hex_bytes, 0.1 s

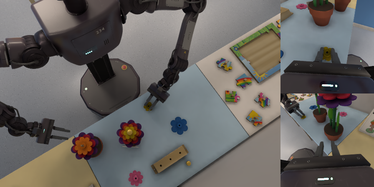R -350 1006 79, 81 58 -12, -15 0 -99, 24. L 52 1106 244, -52 60 -60, -76 0 65, 24. Base. Camera 1127, 0 96 27, 100 0 0

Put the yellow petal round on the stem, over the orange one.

800800800800800800C7084680B7E1800800800FFF800800800
